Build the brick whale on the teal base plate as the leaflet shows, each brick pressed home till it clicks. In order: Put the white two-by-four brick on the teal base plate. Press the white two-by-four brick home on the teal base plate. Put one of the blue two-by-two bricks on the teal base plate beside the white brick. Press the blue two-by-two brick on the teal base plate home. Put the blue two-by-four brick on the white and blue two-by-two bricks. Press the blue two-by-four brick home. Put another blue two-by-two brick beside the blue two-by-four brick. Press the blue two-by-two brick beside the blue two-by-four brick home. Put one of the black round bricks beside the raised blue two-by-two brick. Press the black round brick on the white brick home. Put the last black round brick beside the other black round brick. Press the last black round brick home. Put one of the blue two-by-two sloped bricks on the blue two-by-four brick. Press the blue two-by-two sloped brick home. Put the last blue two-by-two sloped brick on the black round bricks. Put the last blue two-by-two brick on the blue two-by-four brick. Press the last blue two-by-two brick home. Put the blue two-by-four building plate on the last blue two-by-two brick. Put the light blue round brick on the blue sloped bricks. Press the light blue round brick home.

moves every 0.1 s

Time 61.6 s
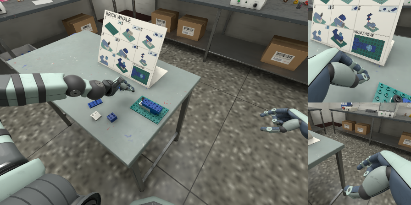C549 R591593313436571530543500590028t512511604i513567606m505537562r492534555e628560208 L476613374568571520528500404000t512467604i514458605m505463559r492466553e402549299

L495485502500497500500t500511500i499486501m500500502r500500502
L486491509500490500500t500515500i498481500m500500503r500500503
L479502516500484500500
L480514517500484500500
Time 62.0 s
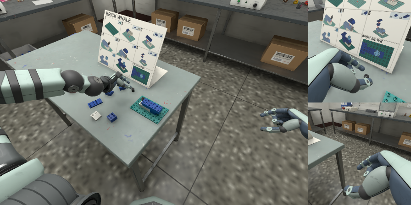C549 R591593313436571530543500590028t512511604i513567606m505537562r492534555e628560208 L471610378565571528540500408014t513480605i513442606m505463562r491466555e402547299

L487520514500488500500
L496521508500493500500
L501517504
L502509500
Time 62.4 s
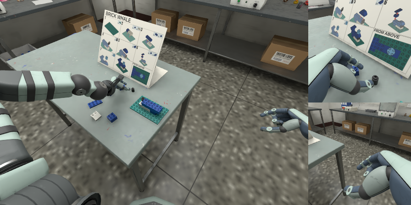C549 R591593313436571530543500590028t512511604i513567606m505537562r492534555e628560208 L468619383561571536551500414019t513482605i513439605m505463562r491466556e407548304

L501502499
hold
hold
L504505502t500496500i500503500
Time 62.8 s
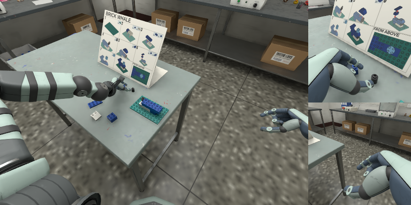C549 R591593313436571530543500590028t512511604i513567606m505537562r492534555e628560208 L469619383561571536551500414019t513482605i513439605m505463562r491466556e407548304

L508511505t500494500i500505500
L509512506t500494500i500505500
L508510504t500495500i500505500
L505507502t500496500i500505500
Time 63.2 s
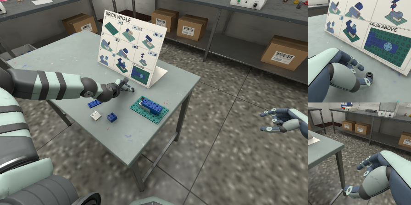C549 R591593313436571530543500590028t512511604i513567606m505537562r492534555e628560208 L472624385561571536550500414010t513476605i513444605m505463562r491466556e412549309

L503504501t500496500i501505500
Lt500495500i501506500
L500500500t500495500i501506500
Lt500497500i500504500
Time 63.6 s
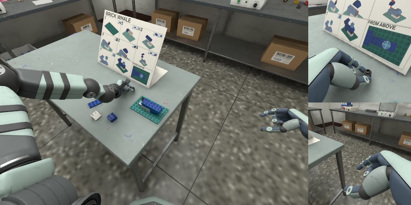C549 R591593313436571530543500590028t512511604i513567606m505537562r492534555e628560208 L473625386561571536550500414003t513472605i513449606m505463562r491466556e413550310

Lt500496498i500504498m500500499r500500499
Lm500500497r500500498
Lt500493498i501507498r500500497
Lt500495499i501505499r500500498
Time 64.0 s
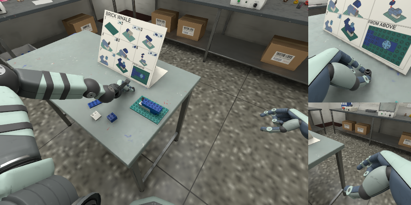C549 R591593313436571530543500590028t512511604i513567606m505537562r492534555e628560208 L473625386561571536550500414002t513472604i513450605m506463560r491466554e413550310

Lt500498500i500501500m500500501r500500501
Lt500501500i500499500m500500502r500500502
Lt500501500i500499500
Lt500502500i500499500
Li500499500
Lt500503500i499497500
Li499496500
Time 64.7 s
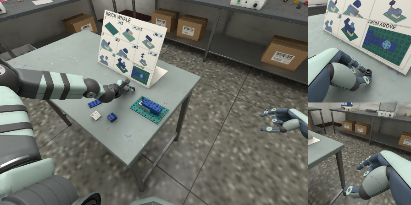C549 R591593313436571530543500590028t512511604i513567606m505537562r492534555e628560208 L473625386561571536550500414006t513474605i513448606m506463562r491466555e413550310

hold
Lm500500501
hold
L500499499
L501499500r500500501
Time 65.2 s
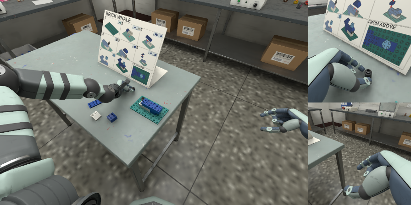C549 R591593313436571530543500590028t512511604i513567606m505537562r492534555e628560208 L473625386561571536550500414009t513476605i512445606m506463563r491466555e413550310

hold
hold
hold
L500500499t500496500i501505500
Lt500494500i501507500
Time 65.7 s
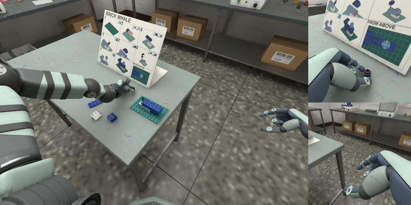C549 R591593313436571530543500590028t512511604i513567606m505537562r492534555e628560208 L474626386561571536550500414006t513474605i513447606m506463563r491466556e414550310

Li501507500
L500499500i501505500
Lt501495498i501506498m500500499r500500499
Lm500500497r500500497
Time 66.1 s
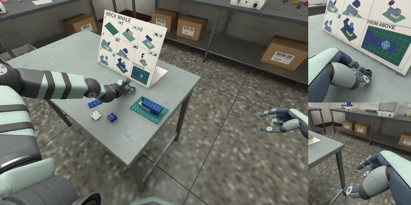C549 R591593313436571530543500590028t512511604i513567606m505537562r492534555e628560208 L474626386561571536550500414003t513472605i514451606m506463562r491466555e414550311

Lt501492498i501508498
Lm500500497
Lt500492498i501508498m500500497r500500498
Lr500500498
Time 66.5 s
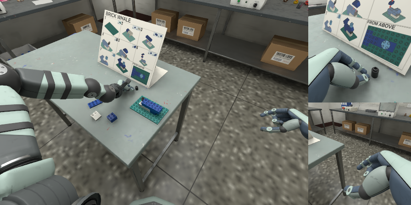C549 R591593313436571530543500590028t512511604i513567606m505537562r492534555e628560208 L474626386561571536550500414000t513467604i514456605m506463558r491466552e414550311

Lt500495499i501504498m500500498
Lm500500498r500499498
L500499499t500505501i499493501m500500505r500500504
L501499500t500509501i498490501
L503499500t499512501i498488501
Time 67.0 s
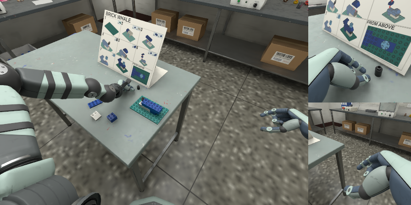C549 R591593313436571530543500590028t512511604i513567606m505537562r492534555e628560208 L474626386561570536550500414003t513472604i513450605m506463561r492466555e414550311

L504500501t500509500i499491500
L506500502
L507499503
L508499504500499500500
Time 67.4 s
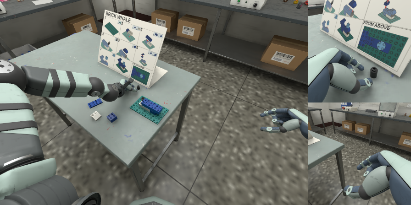C549 R591593313436571530543500590028t512511604i513567606m505537562r492534555e628560208 L477626388561570536550500414013t513478604i513443605m506463562r492466555e417549312

L508499504
L508499503
L506499503
L504499502
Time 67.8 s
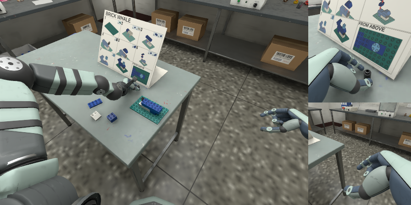C549 R591593313436571530543500590028t512511604i513567606m505537562r492534555e628560208 L480625389561570536551500414013t513479604i513443605m506463562r492466555e420549314

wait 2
L500499499
hold
Lt500497500i500502500
L500500500t500495500i500504500
Li500504500
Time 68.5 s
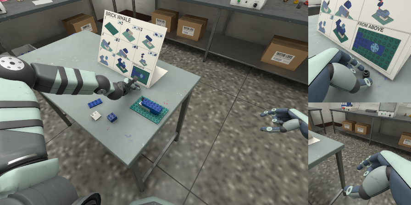C549 R591593313436571530543500590028t512511604i513567606m505537562r492534555e628560208 L481625390561570536551500414010t513476604i513444605m506463562r492466555e421549315

Lt500496500i500505500
L500499500t500497500i501505500
Lt500497500i501505500
Lt500498499i500503499
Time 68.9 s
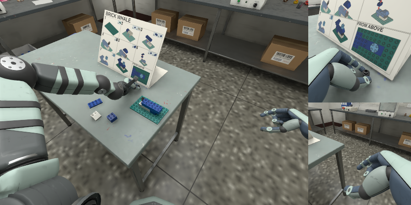C549 R591593313436571530543500590028t512511604i513567606m505537562r492534555e628560208 L481625390561570536551500414005t513474604i513448606m506463562r492466555e421549315

Lt500496499i500503499m500500498r500500498
Lt500494499i500505499m500500497
Li501505499r500500497
Lm500500497
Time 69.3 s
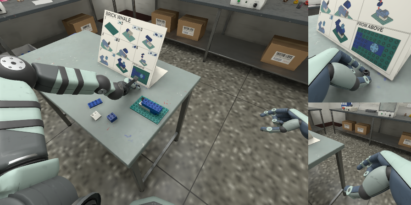C549 R591593313436571530543500590028t512511604i513567606m505537562r492534555e628560208 L481625390561570536551500414004t513473605i513449606m506463560r492466553e421549315

Lt500493498i501507498r500499498
Lm500500497r500499498
Lt501493498
Lm500500498r500499498
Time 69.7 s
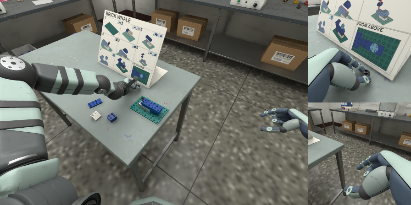C549 R591593313436571530543500590028t512511604i513567606m505537562r492534555e628560208 L481625390561570536551500414004t513472605i513449606m506463557r492465551e421549315

hold
hold
L500488498500501500500
L500477494500504499500
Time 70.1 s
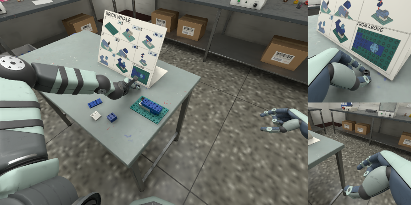C549 R591593313436571530543500590028t512511604i513567606m505537562r492534555e628560208 L481624390561571536551500414004t513472605i513449606m506463556r491465549e421548314

L501473480501512496500
L501477465502519494500
L502480456502523492500e452516467
L504482453502524491500
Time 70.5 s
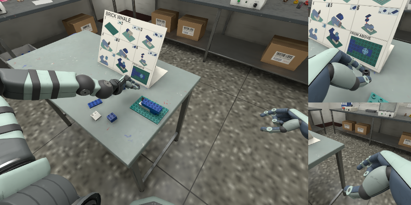C549 R591593313436571530543500590028t512511604i513567606m505537562r492534555e628561208 L482614377573565521529499404004t513472605i513449606m506463556r491465549e406549304

L505483453503525491500
L505486457503524492500
L503499472502517494500
L500511488501509497500
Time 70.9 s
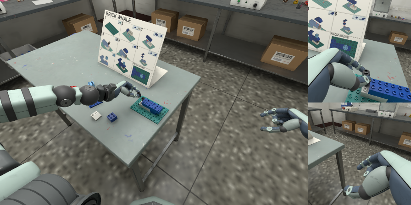C549 R591593313436571530543500590028t512511604i513567606m505537562r492534555e629560208 L485609360583556499498501400004t513472605i513449606m506463556r491465549e393559292

L499512497500504499500
hold
hold
hold
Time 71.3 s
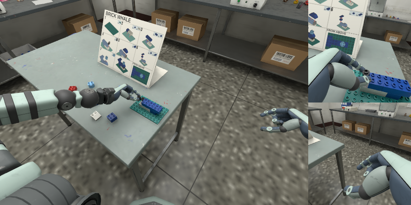C549 R591593313436571530543500590028t512511604i513567606m505537562r492534555e628560208 L484613359583556496494501400004t513472605i513449606m506463556r491465549e393561292

L498499500501500500500
L497500501
L498504501501500501500
L499507500
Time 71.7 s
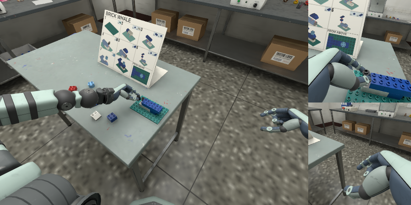C549 R591593313436571530543500590028t512511604i513567606m505537562r492534555e628560208 L484613360583556496494501400004t513472605i513449606m506463556r491465549e393561293

L501511500
L502513500
L503509500
L503504499
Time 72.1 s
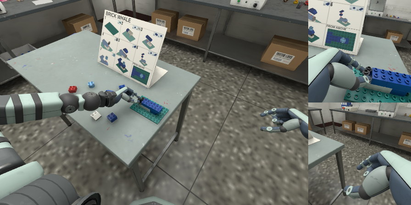C549 R591593313436571530543500590028t512511604i513567606m505537562r492534555e628560208 L484618360582556496494502400004t513472605i513449606m506463556r491465549e395560295

L502502499
L500503499
L499503500
L499503499
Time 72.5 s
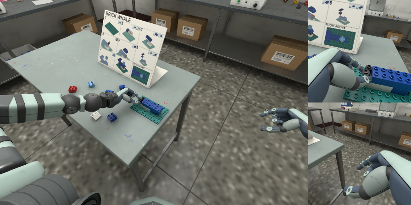C549 R591593313436571530543500590028t512511604i513567606m505537562r492534555e628560208 L485619360583556496494502400004t514472605i513449606m506463556r491465549e396560297

L500502499
hold
hold
L502497499502499506500
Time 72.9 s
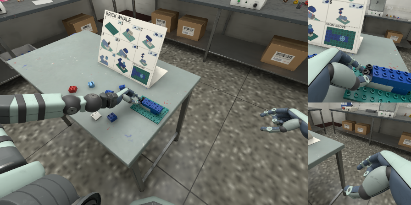C549 R591593313436571530543500590028t512511604i513567606m505537562r492534555e628560208 L485620360583556496494502400004t514472605i513449606m506463556r491465549e396561297

L504495499503499512500
L503497499502500510500
L501500499t499495498i501506498
L499502499t499496499i501505499
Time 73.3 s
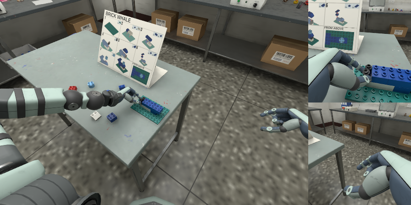C549 R591593313436571530543500590028t512511604i513567606m505537562r492534555e628560208 L486619360575566498495504400004t514473604i513449606m506463556r491465549e398556298

L499503499m500500501r500501501
L499503499
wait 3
L500500499t499498499i500502499
L500499499t500499500i500499500
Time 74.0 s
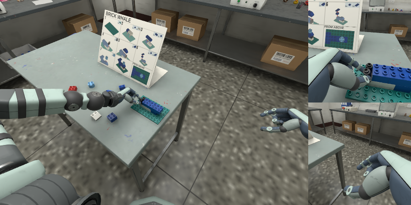C549 R591593313436571530543500590028t512511604i513567606m505537562r492534555e628560208 L486620360576566498495504400004t513473604i513449606m506463557r492465550e398557298

L500498499t500501500
L500497499i500499500
L499492499t500501500i500499500
L499488499t500502500i500499500
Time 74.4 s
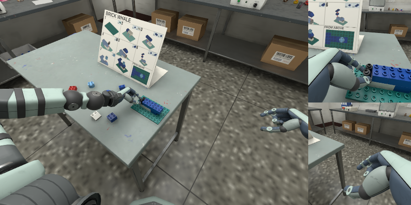C549 R591593313436571530543500590028t512511604i513567606m505537562r492534555e628560208 L486619360575566498495504400006t513474605i513448606m506463557r492465550e398556297

L500487497t500505500i499495500
L502488495t500506500i500494500m500501503r500500503
L504492492t500504500r500501504
L505497490m499500504r500501504
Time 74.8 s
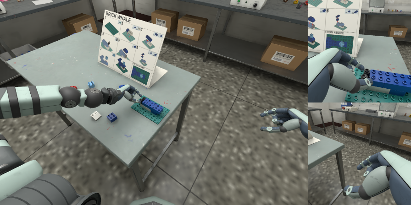C549 R591593313436571530543500590028t512511604i513567606m505537562r492534555e628560208 L486614359576565498495504400014t513479605i513442606m506464559r492466553e397555296

L504500491m499500503
L502500494
Li499501499r500500501
Lm500500501
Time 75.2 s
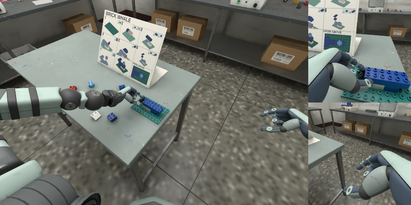C549 R591593313436571530543500590028t512511604i513567606m505537562r492534555e628560208 L488615356576566498495504400014t513480605i513442605m505464562r492467555e396555295

hold
hold
L496500498
L493500497
L494501498
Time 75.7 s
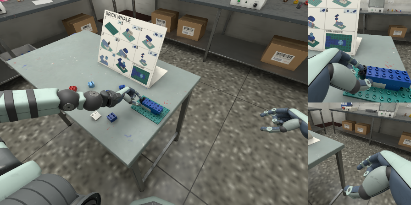C549 R591593313436571530543500590028t512511604i513567606m505537562r492534555e628560208 L486615356576565499495504400014t513480605i513442605m505464562r492467555e395557294

L497502499
L499503499
L500503499
L501502498
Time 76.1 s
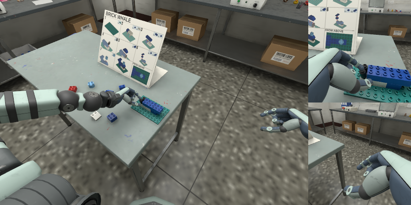C549 R591593313436571530543500590028t512511604i513567606m505537562r492534555e628560208 L486616356576565499495504400014t513480605i513442605m505464562r492467555e395557294

L503502498
L504502499i500499501
L504502499500500501500
L502502499
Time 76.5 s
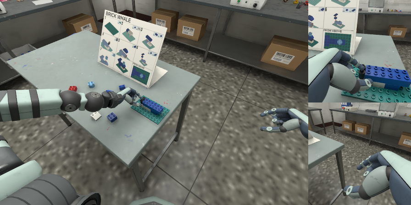C549 R591593313436571530543500590028t512511604i513567606m505537562r492534555e628560208 L487616356575566499495505400014t513480605i513442606m505464562r492467555e396556295

Li499499500
hold
hold
L499496499t500503500i499496500
L498491499499499500500t499506500i498492500
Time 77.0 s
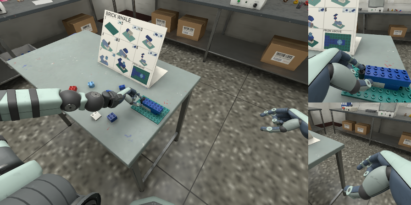C549 R591593313436571530543500590028t512511604i513567606m505537562r492534555e628560208 L487615356575566499495504400017t513481605i513440606m505464562r492467555e396556295

L493485501499492500500t500509500i499489500
L486483503499485501500t500511500i500490500
L477488506499479501500t500509500i501493500
L470496509499476501500
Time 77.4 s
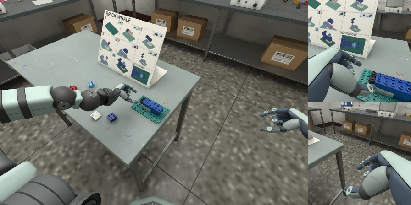C549 R591593313436571530543500590028t512511604i513567606m505537562r492534555e628560208 L480610359573566515518503402033t512492605i513428606m505464562r492467555e393556291

L467501511499475501500e495504494
L466502512498474501500
L466501511498474501500
L466501511498474501500
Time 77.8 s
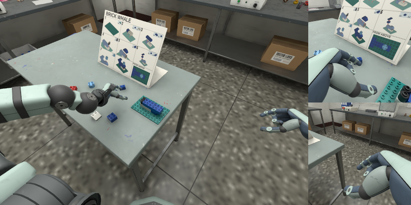C549 R591593313436571530543500590028t512511604i513567606m505537562r492534555e629560208 L465611364562568539553501415035t512493605i513428606m505464562r492467555e393554290

L466502511498474501500
L466502512498474501500
L466501512498474501500
L467502512498474501500
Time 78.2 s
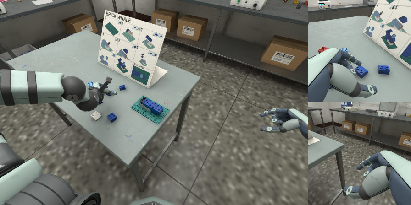C549 R591593313436571530543500590028t512511604i513567606m505537562r492534555e628560208 L452611369546569556577500436035t512493605i513428606m505464562r492467555e404541297

L470506512499474501500e541483528
L476511513499476501500
L486517511499482500500
L496520507499489500500
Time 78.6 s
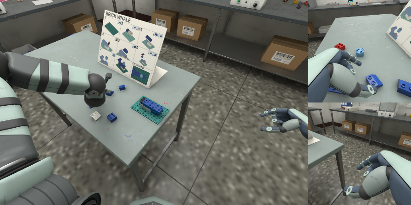C549 R591593313436571530543500590028t512511604i513567606m505537562r492534555e628560208 L442617375525571566594500466035t512493605i513428606m505464562r492467555e419537308

L500514503500495500500
L500505500
hold
hold
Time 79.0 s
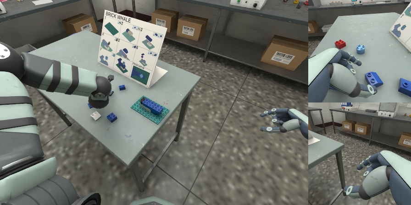C549 R591593313436571530543500590028t512511604i513567606m505537562r492534555e628560208 L443619376523570567595500468035t512493605i513428606m505464562r492467555e424538311

L501505504t500498500i500501500
L503510508500499500500t500495500i500504500
L503512509t500492500i500508500
L502510508t500490500i500510500
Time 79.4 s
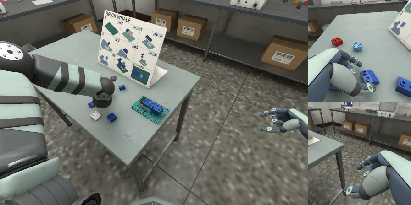C549 R591593313436571530543500590028t512511604i513567606m505537562r492534555e628560208 L444624379522571567595500469027t512488605i513433606m505464562r492467555e426540314

L501507505t500489500i500511500
L501504502t500498499i500503499
L500501501t500495499i500507499m500500498r500500498
Lt500495499m500500497
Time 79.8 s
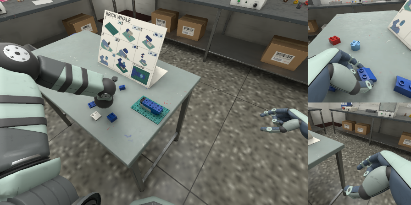C549 R591593313436571530543500590028t512511604i513567606m505537562r492534555e628560208 L444625380522570567595500469017t512482604i513440605m505464561r492467554e428542315

Lr500500497
Li501505499m500500497
Lt501494499i501506499r500500498
Lm500500497r500499498
L500498499500501500500
L501487498500505500500
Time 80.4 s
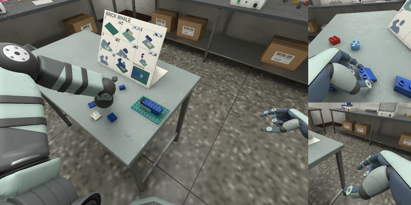C549 R591593313436571530543500590028t512511604i513567606m505537562r492534555e628560208 L444625380523571567595500468016t513481604i513441605m505464557r492466551e427542315

L503477498500510500500
L511477493500518500500
L521485489500525500500
L527490487500529499500
